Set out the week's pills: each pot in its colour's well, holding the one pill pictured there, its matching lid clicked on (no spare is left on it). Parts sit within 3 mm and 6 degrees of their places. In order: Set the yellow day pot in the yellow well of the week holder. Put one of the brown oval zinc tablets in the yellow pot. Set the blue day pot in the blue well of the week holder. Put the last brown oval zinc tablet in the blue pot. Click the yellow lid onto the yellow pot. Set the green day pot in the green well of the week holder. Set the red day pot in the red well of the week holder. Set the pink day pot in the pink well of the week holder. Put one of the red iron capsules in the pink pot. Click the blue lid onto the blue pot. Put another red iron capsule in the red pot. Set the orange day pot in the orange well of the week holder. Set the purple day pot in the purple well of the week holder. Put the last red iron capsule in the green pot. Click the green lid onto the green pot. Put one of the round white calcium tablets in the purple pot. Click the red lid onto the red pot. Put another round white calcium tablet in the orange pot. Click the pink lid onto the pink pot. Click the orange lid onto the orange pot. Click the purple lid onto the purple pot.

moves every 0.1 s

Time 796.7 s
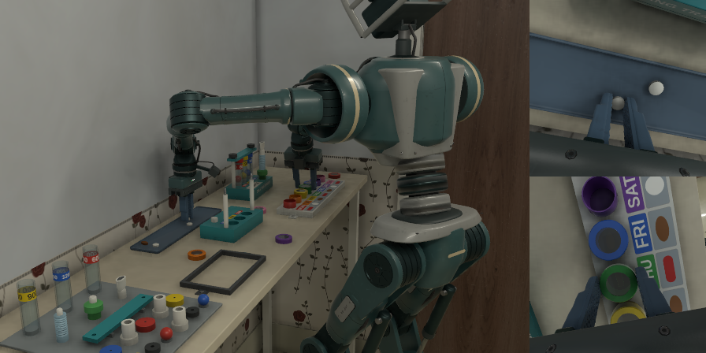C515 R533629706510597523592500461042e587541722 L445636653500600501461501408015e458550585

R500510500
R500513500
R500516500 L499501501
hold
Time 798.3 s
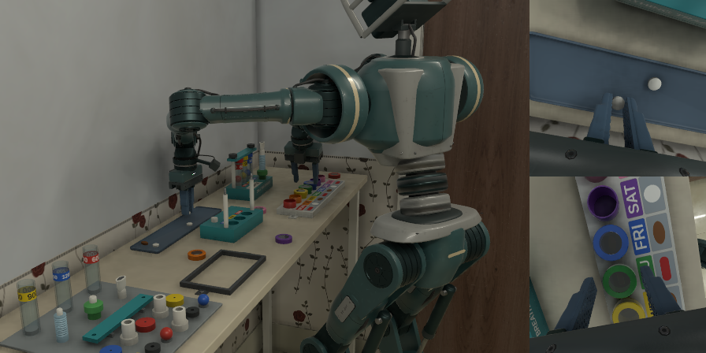C515 R534624708510597524593499462053e589538724 L447630654500600501461501408015e458548584

R516478537496484501500 L533477526499505500500e500489518
R521484548494472501510e551489520 L542480534500509500500e500489528
R525492554493464501500e556495518 L547485537500513500500e500492534
R525496555493461500500 L548488538500516499500e503493539
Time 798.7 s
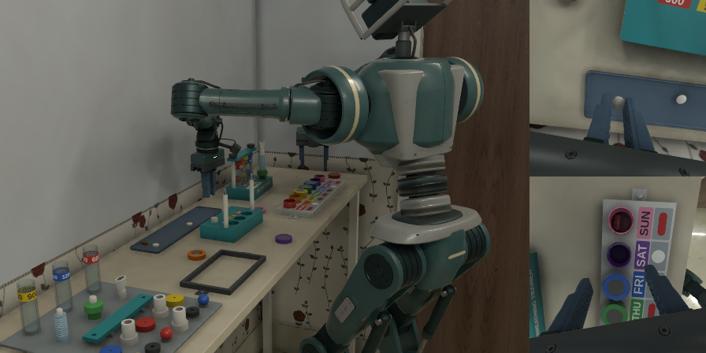C515 R542617726501598518600499496063e609534731 L463622667500600501451501413015e458544595

R526502554492460499500 L547492537500518499500
R525505553493460498500 L547493537500519500500
R525510552493459497500 L547495537500519500500
R526514552494460496500 L548497538500519500500
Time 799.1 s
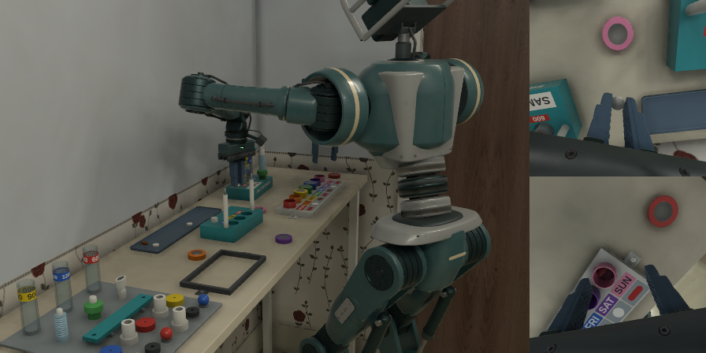C515 R553619748497600505586500551063e624540734 L483619682500600501429500429015e461542613

R525519549495466496500 L548499538500519499500
R522520543497475497500e498513501 L549499538500519499500
R516517531499486498500e495511501 L548501538501519500500
R509513519500494499500e497509500 L549502538501520500500
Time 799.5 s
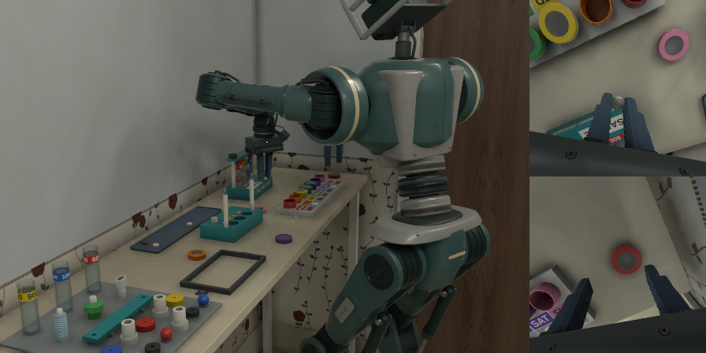C515 R563626765500600499563501578063e625546735 L503618698500600500413501451015e470543633

R503508508e497505500 L548504538500520500500
R500502503501499500500e499500500 L548504539500519500500
L548505538501517500500
L548506537501516500500
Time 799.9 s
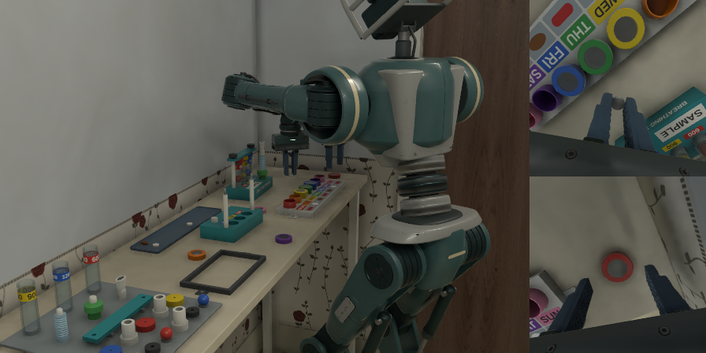C515 R563628768501600499561500579063e624547735 L524620713500600500403501477015e486547651

L545508535501512500500
L540508532500507500500
L529507524500503500500
L518506515
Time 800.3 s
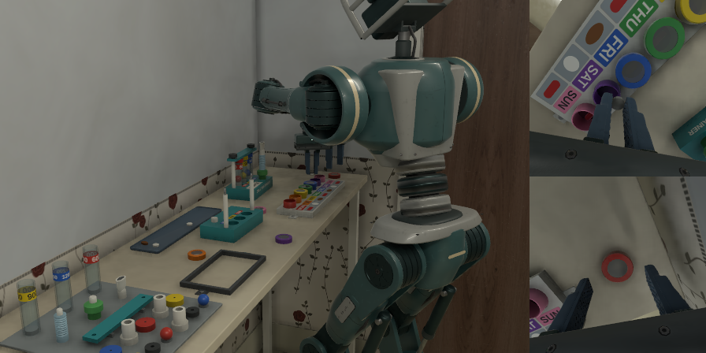C515 R564628768501600499561500579063e625547735 L541623726501600500401501490015e505552662

L507504507501500500500
hold
hold
hold
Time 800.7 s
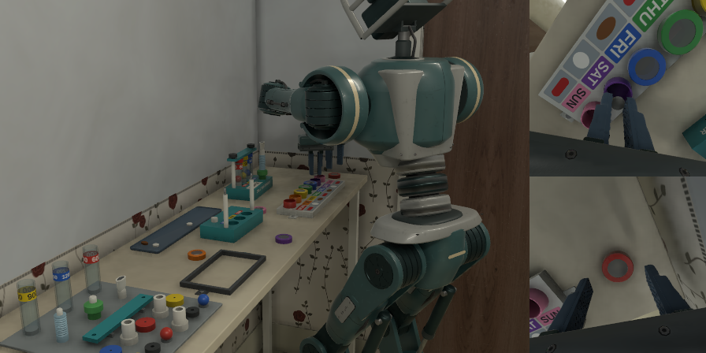C515 R563628768501600499561500579063e624547735 L543624728501600500401501490015e507553663

R500510500500500500492 L500507499
R500518500 L500513499
R500521500 L500512499
R500517501 L500505500501500499500
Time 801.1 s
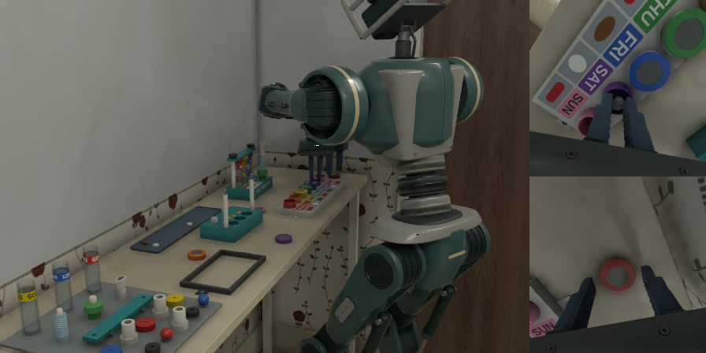C515 R563635768501600499561500579055e623550735 L543628728501600500401501490015e508555663

R500512500
R500507500 L500500500500500500500
R500504500
hold
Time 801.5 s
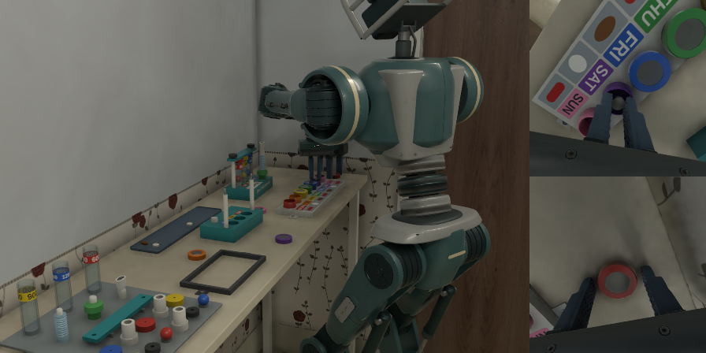C515 R563638768501600499561500579055e622552734 L543628728501600501401501490015e507555663

hold
R500500500500500500477 L500500500500500500509
hold
hold
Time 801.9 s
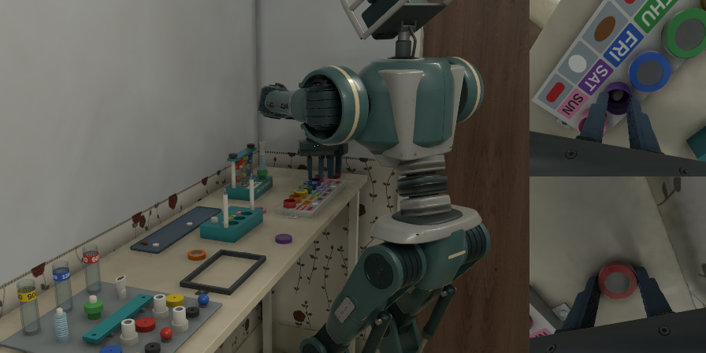C515 R563638768501600499561500579043e622552734 L543628728501600501401501489024e507555663

hold
hold
hold
R500499500 L500498500
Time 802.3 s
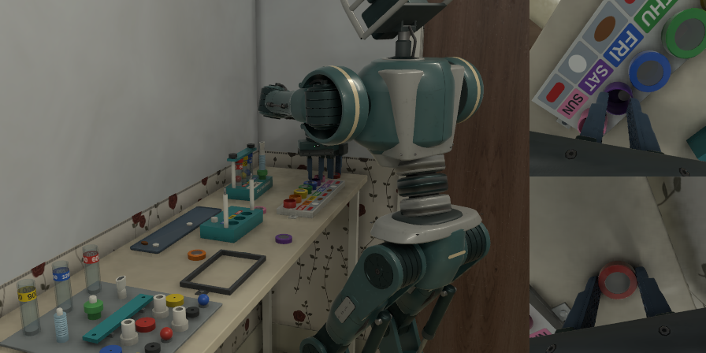C515 R563638768501600499561500579042e622552734 L543628728501600501401501490024e507555663

R500492500 L500491500
R499484498 L498484498
R495475489500501500500 L489478490
R490471478500502500500 L478477481500498500500
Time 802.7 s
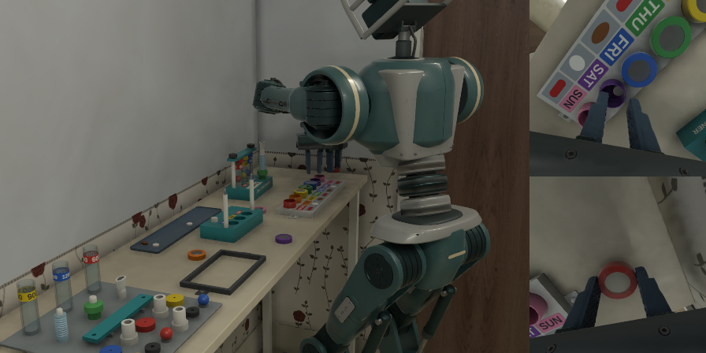C515 R562630765500600499561500579042e624549735 L540621725501600501401501489024e504551662

R484471464500506500500 L466480470500492500500
R479476453499511500500 L458485461500487500510
R477481447499516499500 L454490457500481500500e451483462
R476484446500519499500 L453493456499475499500
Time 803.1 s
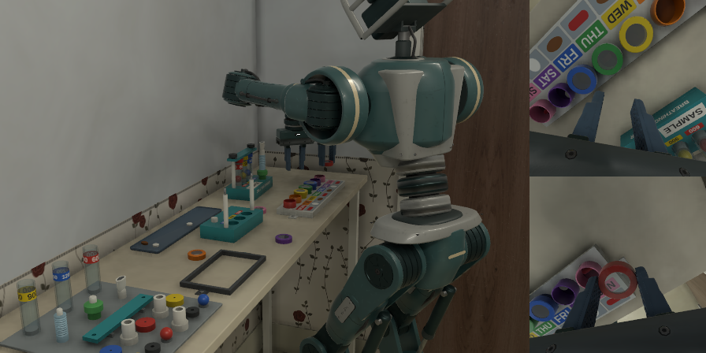C515 R553620745501600500574500567042e623542734 L522615709501600502405501468034e484544649

R476488446500521500500e480484496 L453495456499472499500
R475491445499522500500 L452497455499471500500
R475493444499522500500 L452499455499471500500
R476495444500521500500 L452501456499471500500
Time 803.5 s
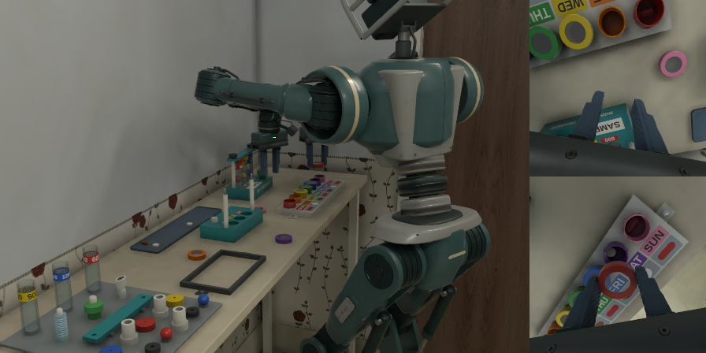C515 R543616723501600500591499541042e613536732 L502614691501600501426502433034e468541629

R476498444500521500500 L453503457500471500500
R475500444499522500500 L453505456499472500500e481499446
R475502444499522500500 L453507456499472500500e486499447
R475504445500521500500 L453508457499471500500
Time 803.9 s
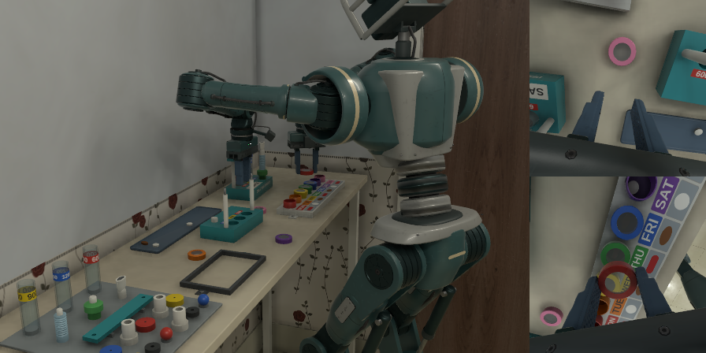C515 R532617700501600500599499512042e598535727 L483616673501600501460502408034e460540607

R475505444500520500500 L454510457500471500500
R475506445500519501500 L454512457500472500500
R478508449500514501500 L454515457499474500500
R480508455500509500500 L455517457499477500500
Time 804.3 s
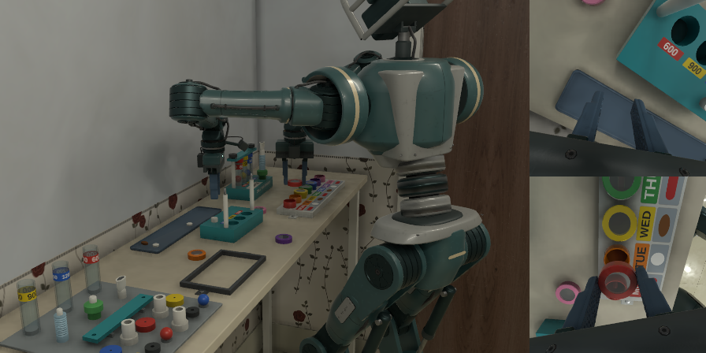C515 R522619678501600500599499489042e581536717 L463622655501600501499501400034e458544585

R486508468 L457518461499483501500
R491506481 L463518465500489501500e505505474
R496504492 L474515475
L484511486
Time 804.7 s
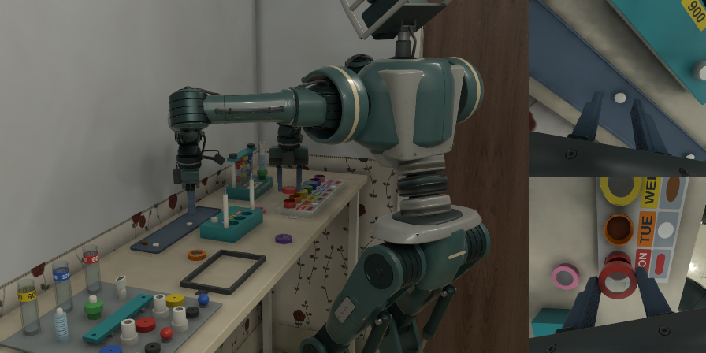C515 R519622670501600500599499487042e574538711 L449628643500600501512501401034e460547573

L493507494
L497502498
hold
L500500500500499500500
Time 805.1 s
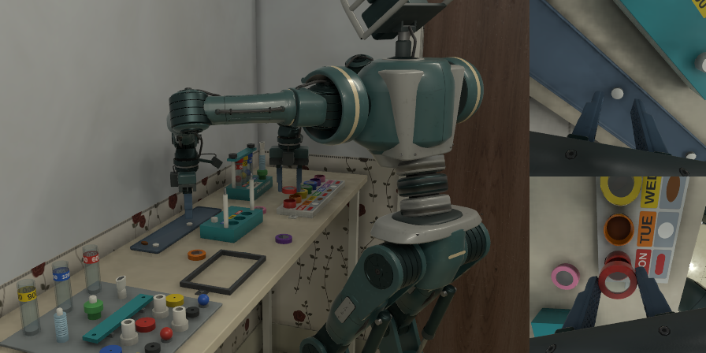C515 R519622671501600500599499487042e574539711 L448630642500600501512501401034e460547572

hold
hold
R501506500 L501506501500500500491
R501512500 L501513501
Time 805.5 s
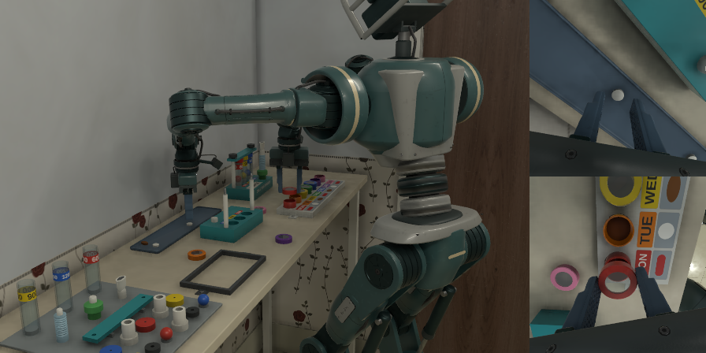C515 R519623671501600500599499487042e574539711 L448631642500600501513501401027e460547572

R500514500 L500515500
R500513500 L499512500
R500511500 L500507500
R500510500 L500504500500501500488
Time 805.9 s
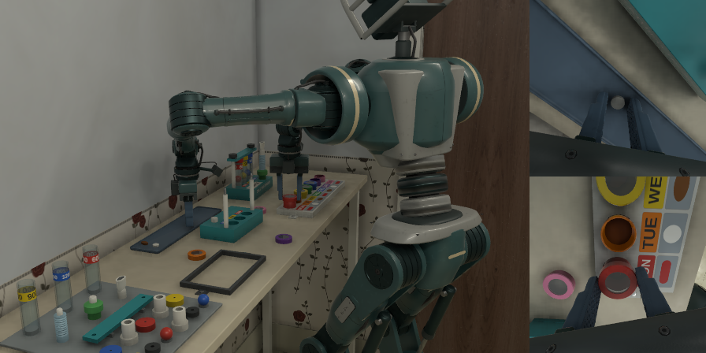C515 R519628671501600500599499487042e573542711 L448636642500600501513501401021e459549574

R500508500 L500502500
R500508500
hold
L500501500500500500497
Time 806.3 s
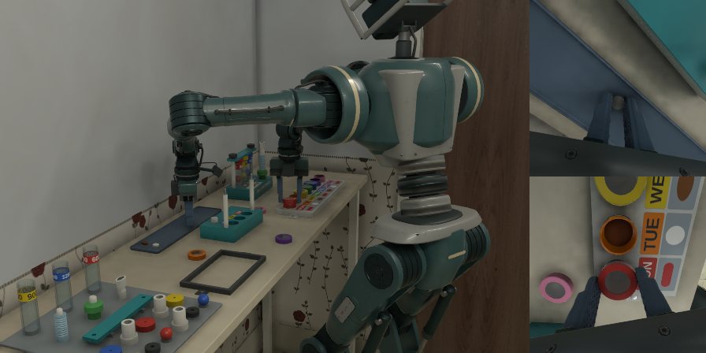C515 R519630671501600500599499487042e573543711 L448636642500600501512501401015e459549574

hold
hold
R500496500
R500490500
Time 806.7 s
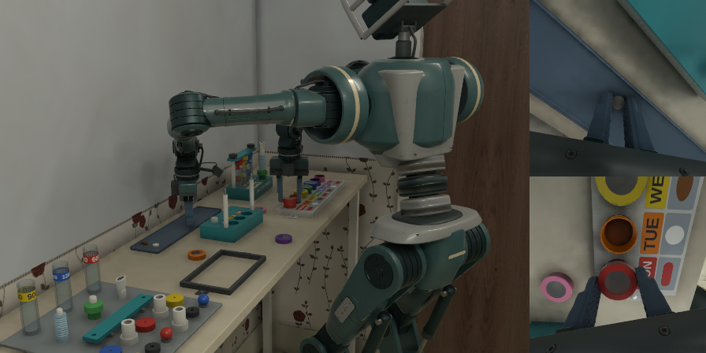C515 R519629671501600500599499487042e572543711 L448636642500600501512501401015e459549574

R500485500
R500483500
R500485500
R500488500
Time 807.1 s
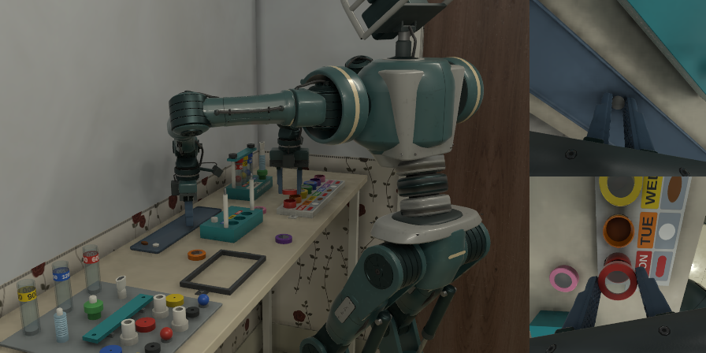C515 R519623671501600500599499487042e574539711 L448636642500600501512501401015e459549574

R500494500
hold
hold
R500507501502500501500
